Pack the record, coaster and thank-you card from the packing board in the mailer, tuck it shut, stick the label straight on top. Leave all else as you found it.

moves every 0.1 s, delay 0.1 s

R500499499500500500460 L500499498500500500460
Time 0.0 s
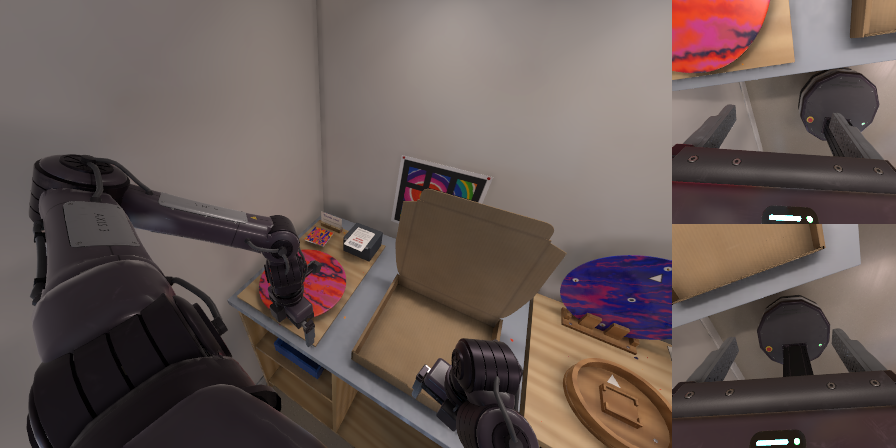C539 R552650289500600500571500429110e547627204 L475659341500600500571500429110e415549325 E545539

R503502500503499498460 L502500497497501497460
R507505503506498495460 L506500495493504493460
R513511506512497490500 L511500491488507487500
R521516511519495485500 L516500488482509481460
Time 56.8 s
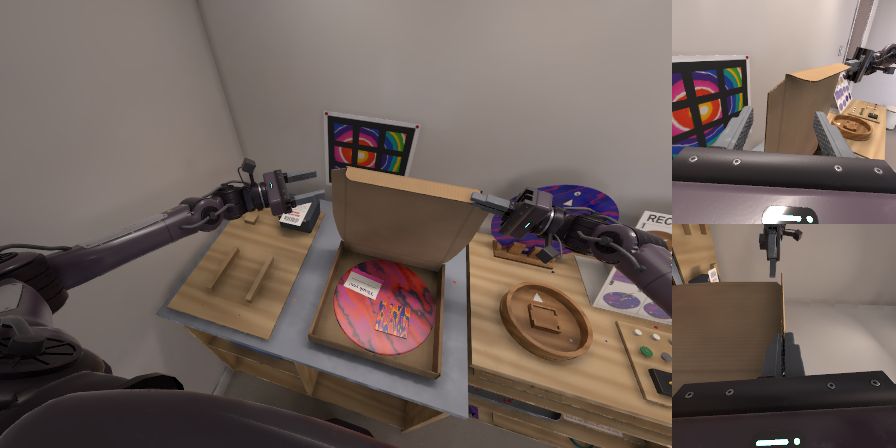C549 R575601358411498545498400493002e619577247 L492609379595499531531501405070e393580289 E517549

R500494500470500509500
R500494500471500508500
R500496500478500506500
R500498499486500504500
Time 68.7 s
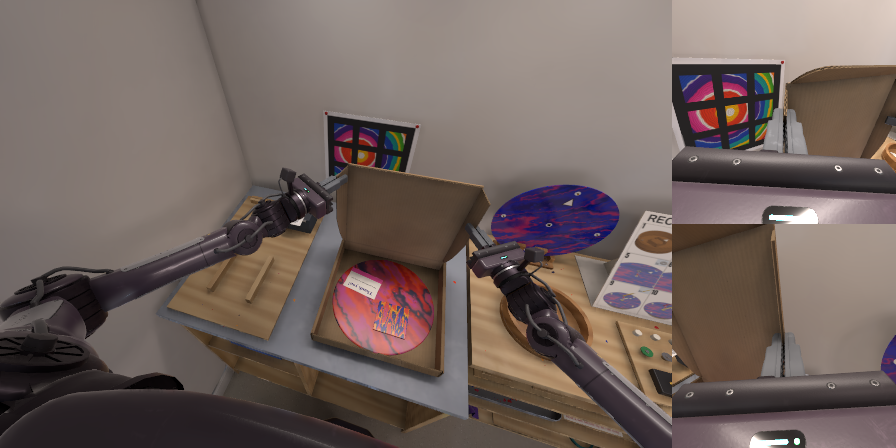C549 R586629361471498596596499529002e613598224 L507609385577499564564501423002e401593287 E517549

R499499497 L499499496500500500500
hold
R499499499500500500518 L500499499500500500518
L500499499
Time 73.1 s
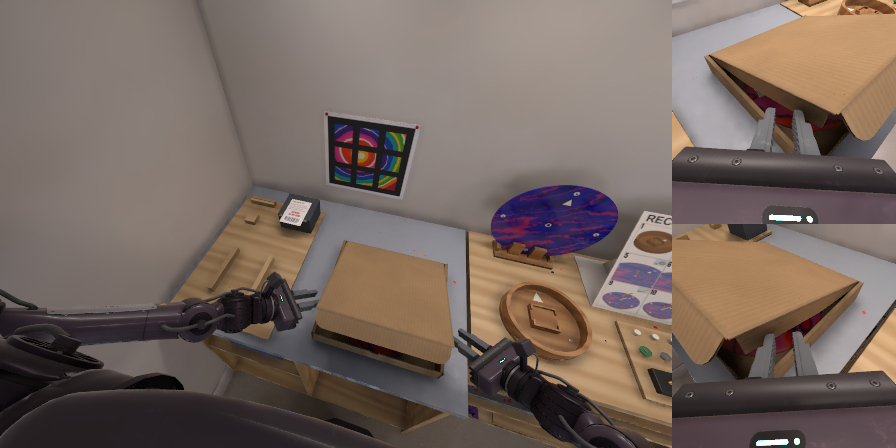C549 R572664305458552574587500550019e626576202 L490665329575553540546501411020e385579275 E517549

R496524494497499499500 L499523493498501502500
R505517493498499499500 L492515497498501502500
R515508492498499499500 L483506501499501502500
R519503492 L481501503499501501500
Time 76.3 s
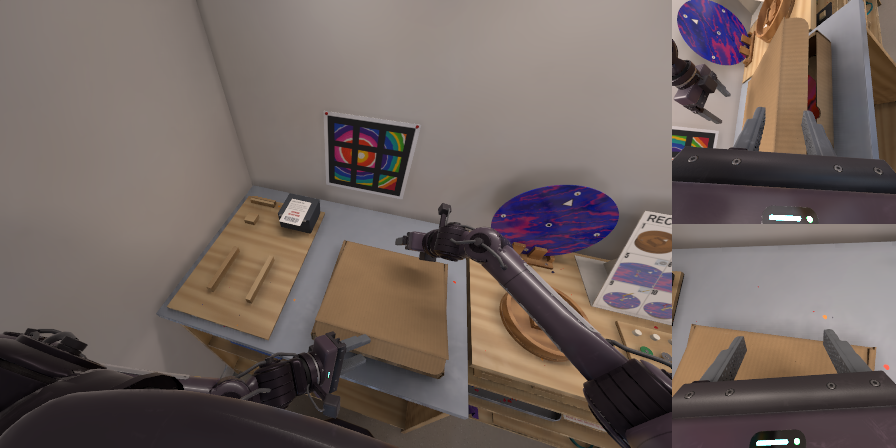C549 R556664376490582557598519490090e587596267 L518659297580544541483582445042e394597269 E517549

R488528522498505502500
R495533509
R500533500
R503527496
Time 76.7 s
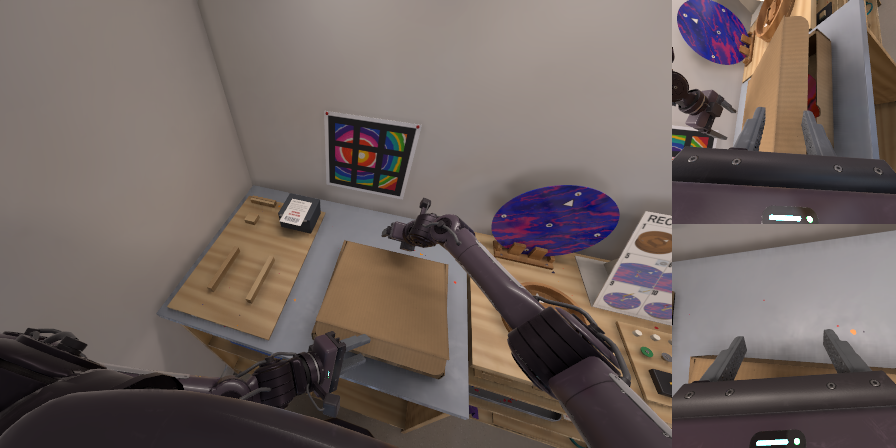C549 R551674385491583554596521484090e573593275 L518659296580544541483582445042e394597268 E517549

R502518496
R501509497
R500503496
hold
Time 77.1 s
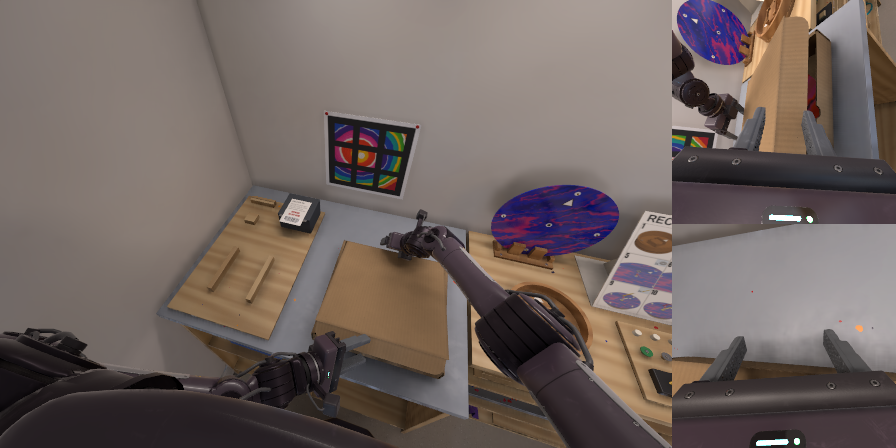C549 R552684385491583555596521484090e562590279 L518659296580544541483582445042e394597269 E517549

hold
hold
hold
R500498496 L502503504
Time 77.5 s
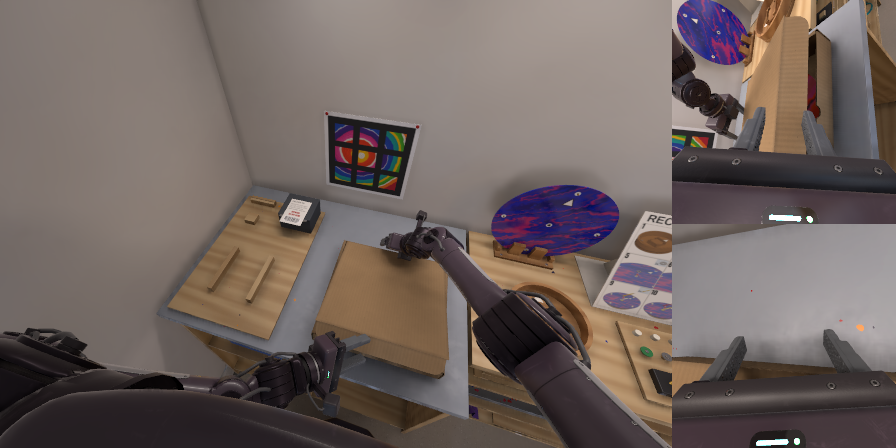C549 R552684385491583555596521484090e562590279 L518659297580544541483582445042e394597269 E517549

R499498493 L504507510
R499498491 L505509512
R500498491500500500500 L506510511
L506508513
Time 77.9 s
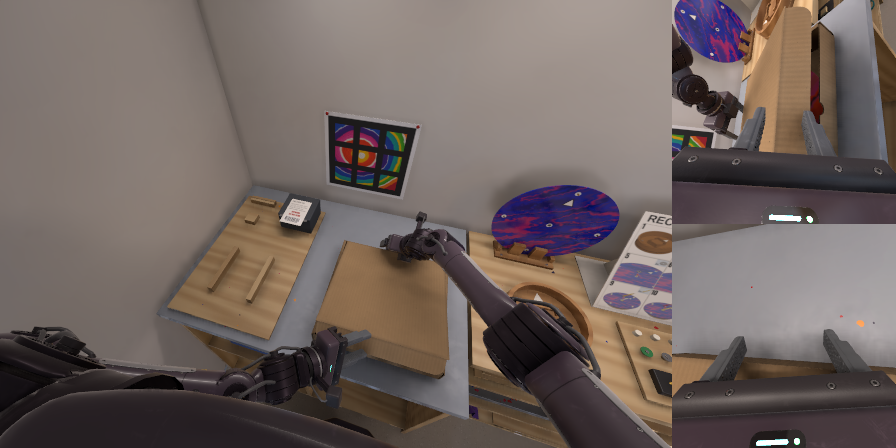C549 R551684383491583555596521484090e568594275 L519662300580544541483582445042e396598270 E517549

R499499497 L505506515
L505503518497499500500
L505502518494499502500
L504506513491499503500
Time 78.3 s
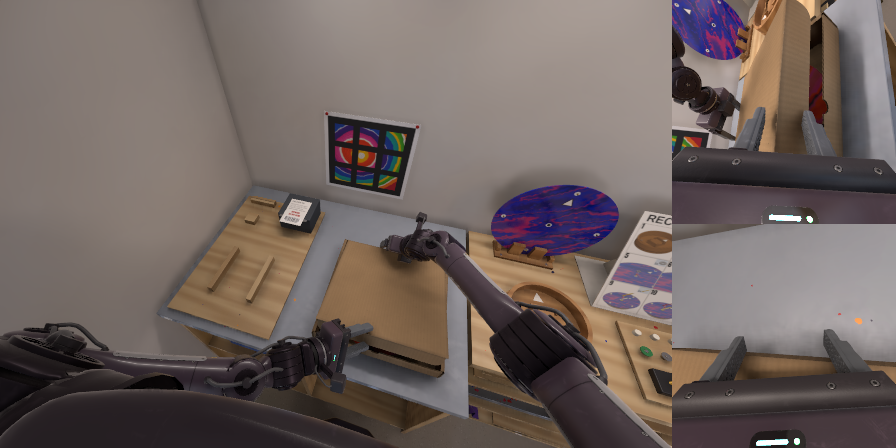C549 R551683383492583555597520484090e569595275 L521665306580545540483580443043e398600272 E517549

L503510508488499504500
L502513506487500505500
L502512505487500504500
L501513504486499504500
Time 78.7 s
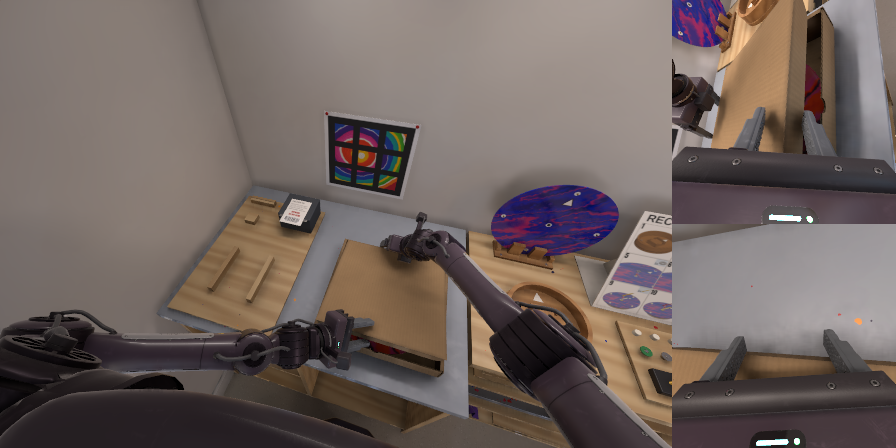C549 R551683383492583555597521484090e569595275 L522669309577557530478567429043e399599276 E517549

L501513503486499505497
L499510498485499506500
L497507492484499506500
L496506487487500505500
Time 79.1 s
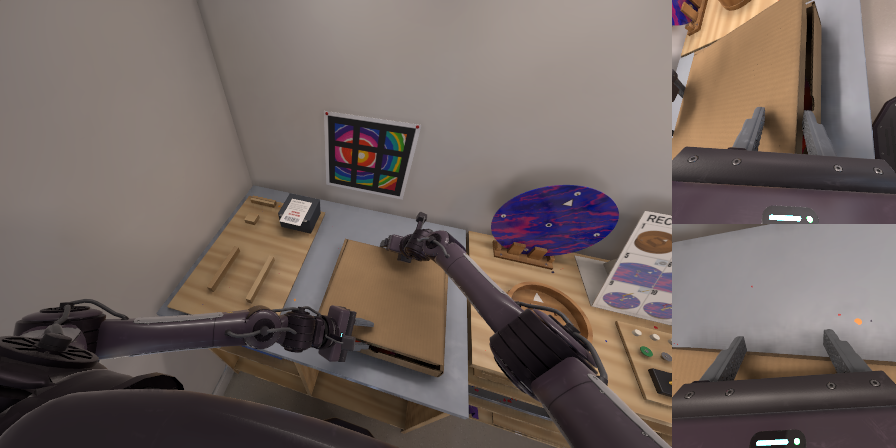C549 R551683383492583555597521484090e569595275 L522674309573567517475549417042e402600280 E517549

L496506486491500503500
L496511487494500502500
L498514492
L499515496
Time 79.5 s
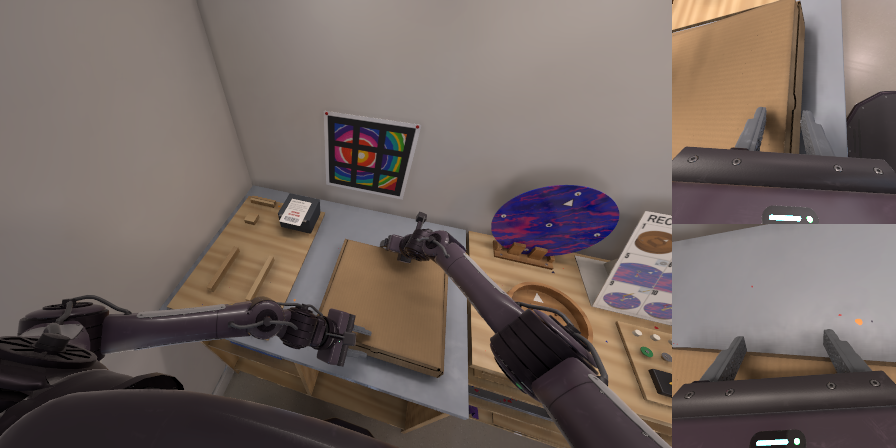C549 R551683382492583555597520484090e569595274 L520677304570571507473535410041e403600281 E517549

L499514496
L499509496
hold
hold
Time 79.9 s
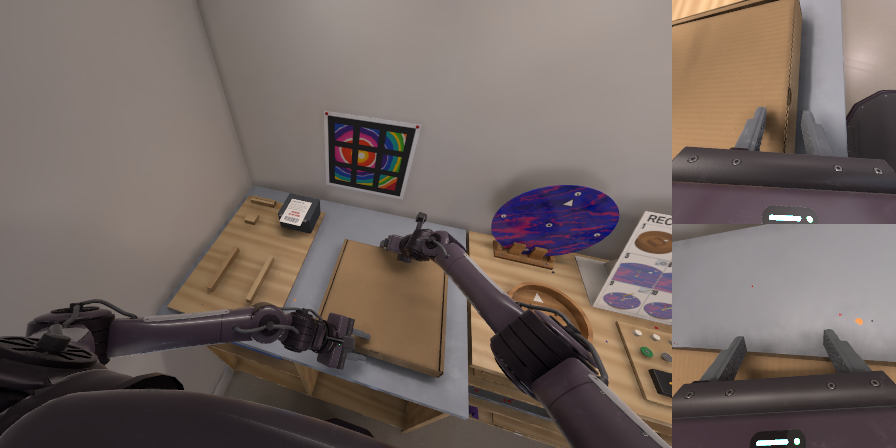C549 R551683382492583555597521484090e569595274 L520681304570571507473535410041e404601280 E517549

R501491500500500500460 L499494496499500501479e500496505
R503481502500500500460 L498483498
R508472498500496499460 L495471506503499500500
R512471488500491498500e534497492 L488468513507497500500
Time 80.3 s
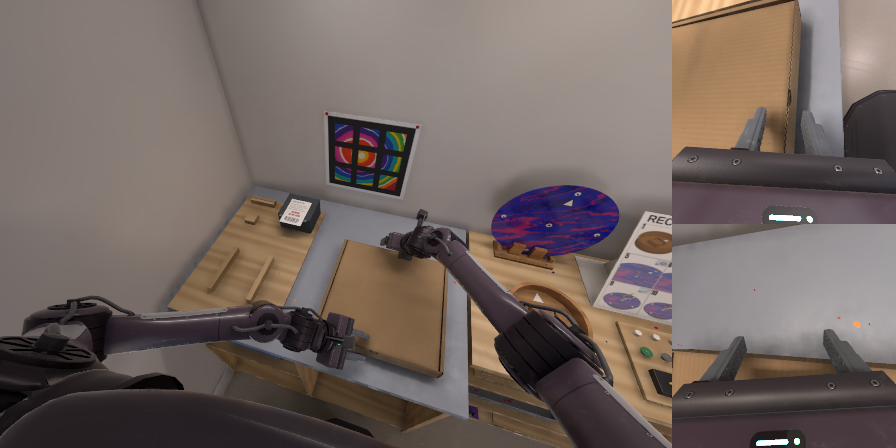C549 R552680383492583555597520484090e571595274 L520678303569572507473534410036e403600281 E517549

R515476475500484496460 L477474527514493500500
R515483463500479494460 L466484540520490500500
R515487457499476494460 L459489546523489500500
R515487457499476494464 L458490547524489500500
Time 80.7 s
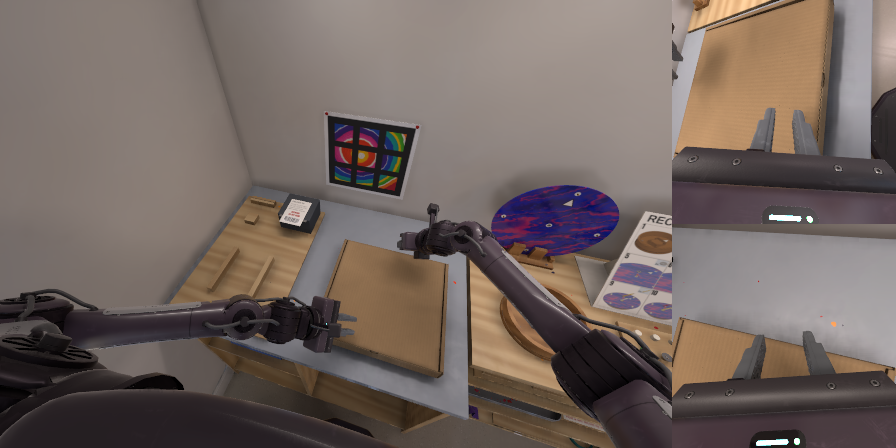C549 R557670374486584553599514505036e590595265 L509667315567569527481552416020e393591279 E517549

R516487458499476494500 L458489548524489500500
R516488459499476494500 L458489548524488500500
R516489461499477495500 L457489547524488500500
R514490464499480495500 L458489546524489500500
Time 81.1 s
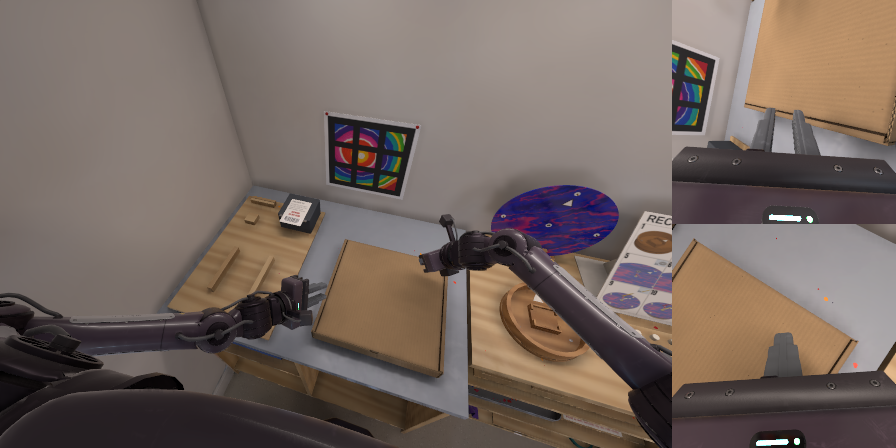C549 R564664356476586544592504540000e606591254 L491663337560553560494578438020e388585275 E517549

R510492473500485496500 L460492548523488500500
R506495484500491498500 L464498551522488501500e516523502
R503498493499496500500 L470507552519488503500
R500499498 L476512554516489504500
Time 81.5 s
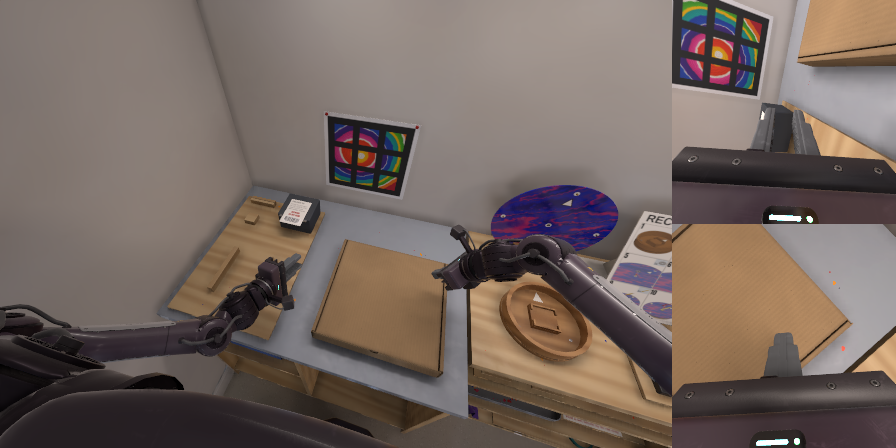C549 R569661344472588538580499560000e613587248 L473660359547528584501595467020e391591274 E517549

L481516553514489504500
L486518550511490504500
L495516542507493503500
L503513535503497502500
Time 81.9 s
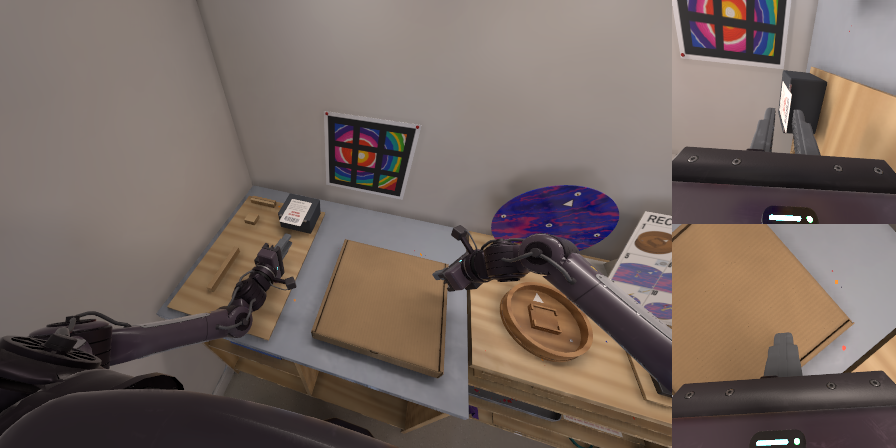C549 R569661343471588537580500561000e613587247 L464666382532511594499599489020e407605277 E517549

L507509525
L506505516
L503503507
hold
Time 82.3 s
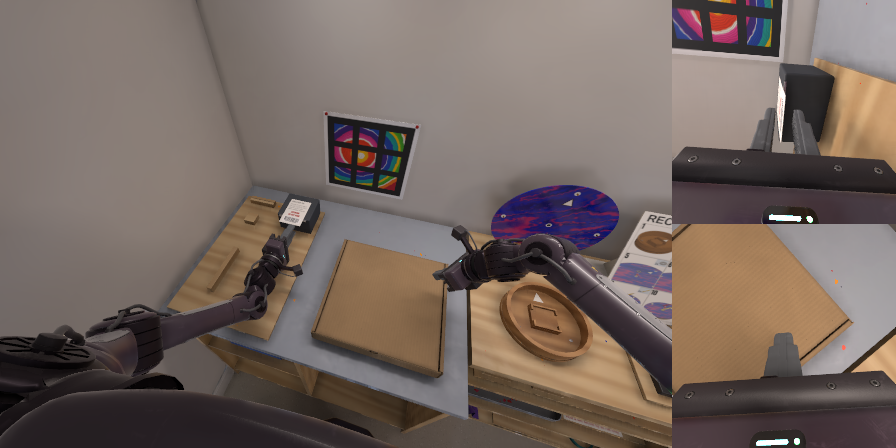C549 R569661343471588537580500560000e613587247 L465671394529509595497600492020e419610282 E517549

hold
hold
L502499503
L503499509
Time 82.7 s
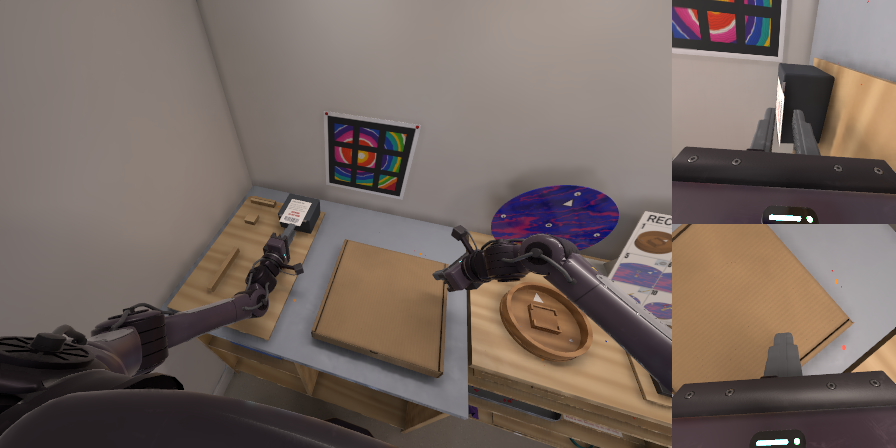C549 R569661343471588537580500560000e613587248 L466671395529509595497600491020e420611283 E517549

L504499513
L504499513
L504498511
L503498507
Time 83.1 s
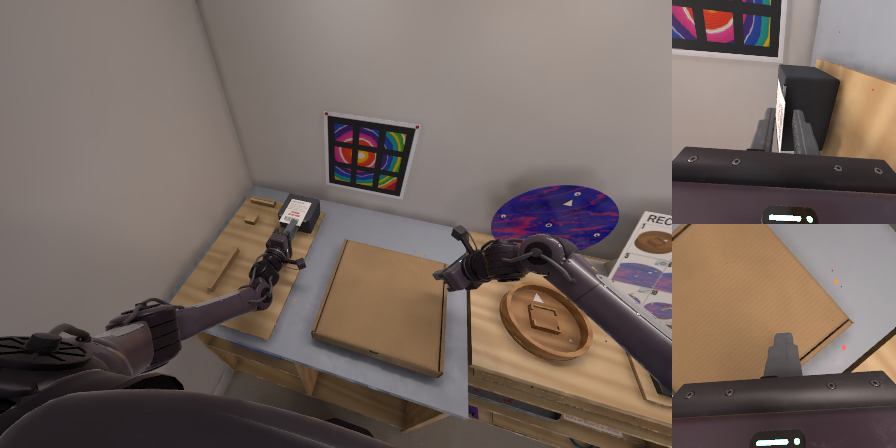C549 R569661343471588537580500560000e613587247 L467671400529509595497600491020e425611285 E517549

L501498503
hold
hold
hold
L500499499500500500480
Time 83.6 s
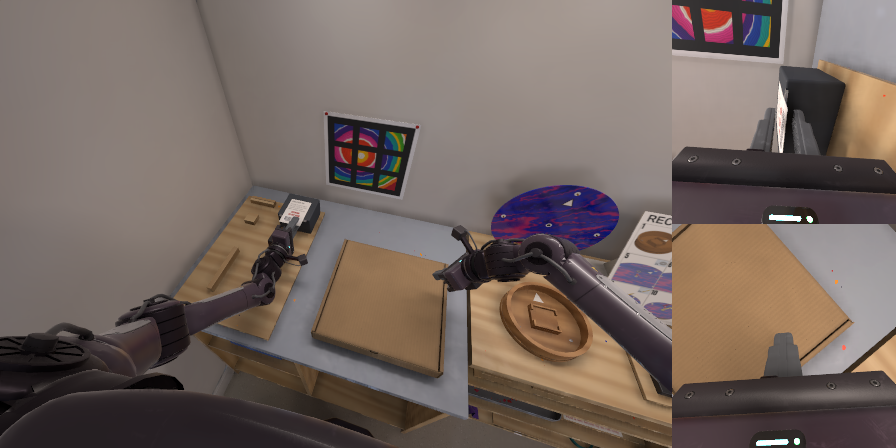C549 R569661343471588537580500560000e613587247 L468671403529509595497600491020e427611287 E517549

hold
hold
hold
hold
L499501498
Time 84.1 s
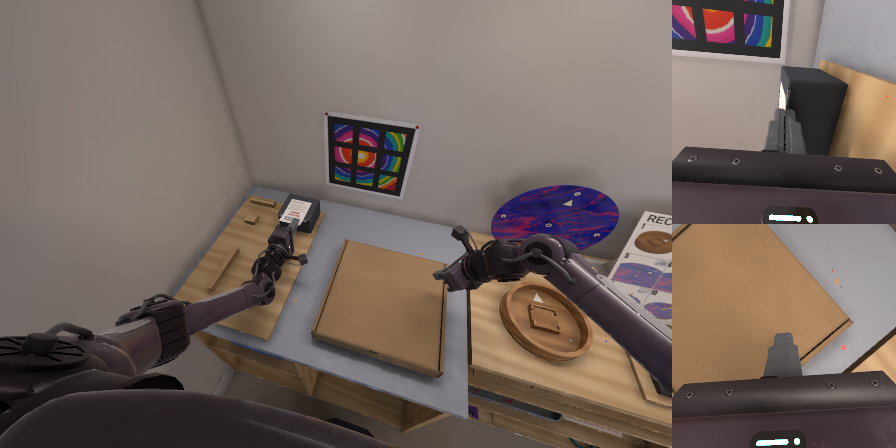C549 R569661343471588537580500560000e613587248 L468670403529509595497600492000e427611287 E517549

L499496497
L498487495
L501477489
L508471482499500501500
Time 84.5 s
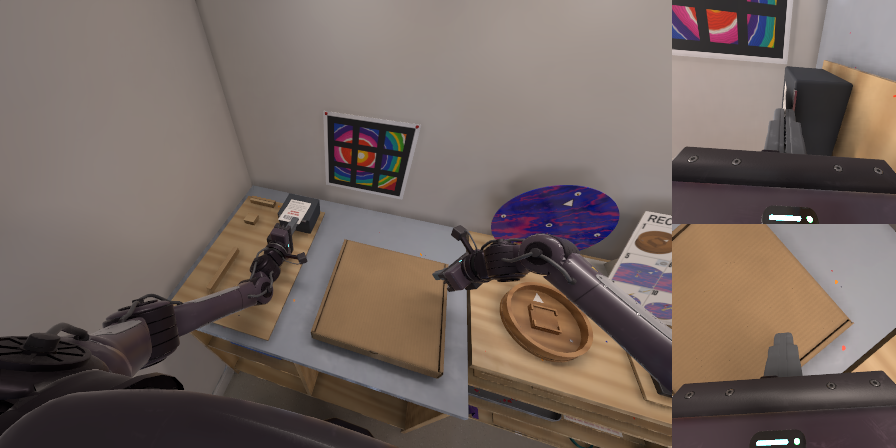C549 R569661343471588537580501560000e613587247 L468667401529509595497600491000e423610285 E517549

L521474473496500501500e472487496
L536484464493500502500
L545492459491500503500
L548494458491500503500
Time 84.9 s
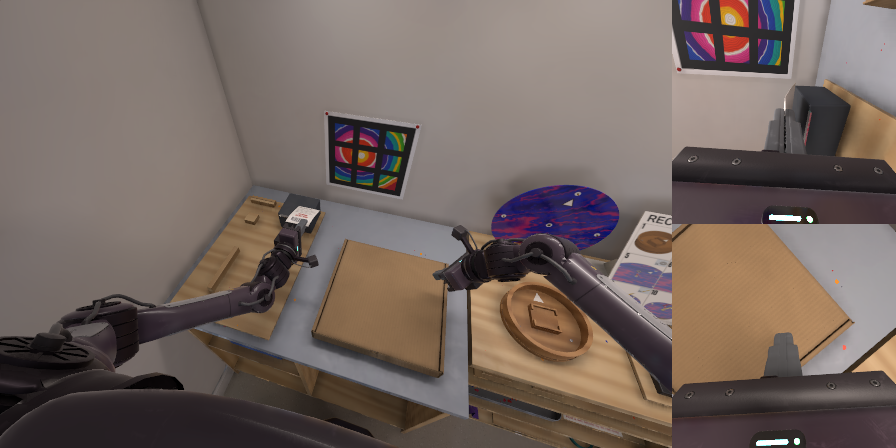C549 R569661343471588537580500560000e613587248 L479658389529518594495598483000e411605283 E517549

L548494458491501503500
L548494457491501502500
L546494457491500503500
L546494458491500503500e523513499
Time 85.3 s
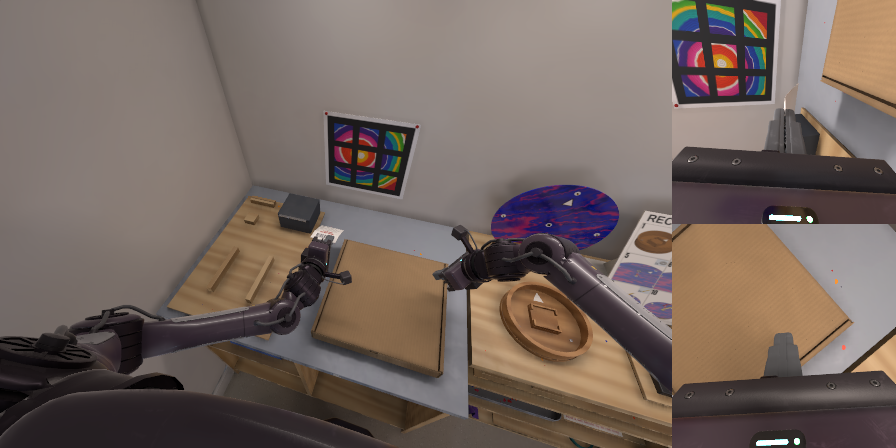C549 R569661343471588537580500560000e613587248 L500656370528533590490595469000e413608280 E517549

L547494458491500503500e528513500
L547494458490500503500e533515499
L546494457490500503500
L546493458491500502500
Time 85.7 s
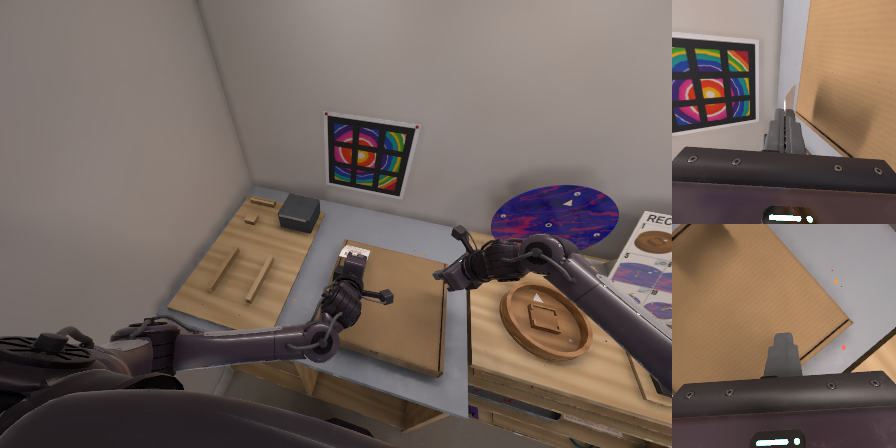C549 R569661343471588537580501560000e613587248 L521654352526547584486588455000e424614279 E517549

L543497461492500502500
L537504466492500503500
L526509476494500502500
L511513491
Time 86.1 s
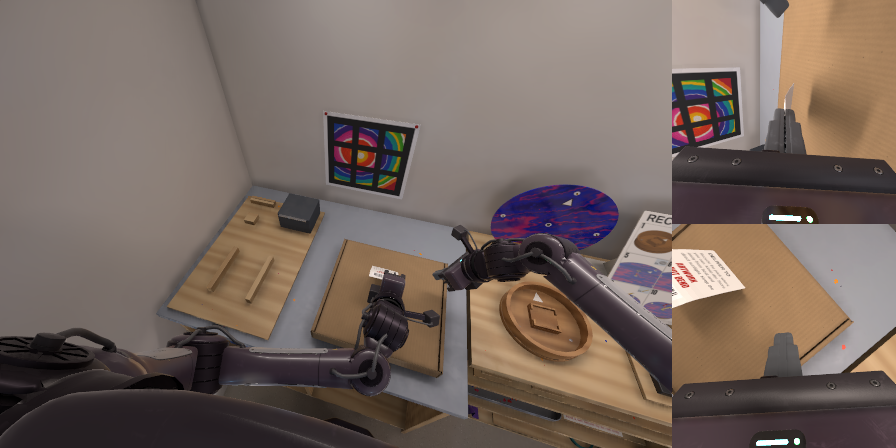C549 R569661344471588537580501560000e612587248 L539654336524558578482581445000e443619277 E517549

L501513499
hold
hold
hold
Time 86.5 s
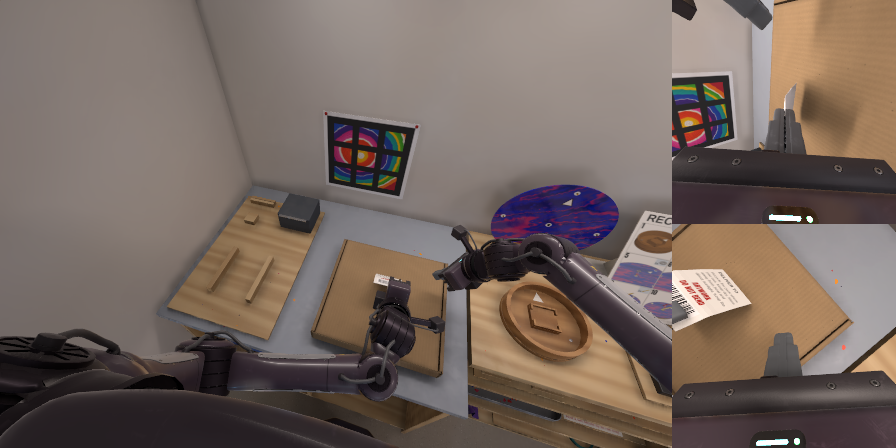C549 R569661344471588537580500560000e613587248 L540658335524559577482581444000e447620275 E517549

hold
hold
hold
L497499500
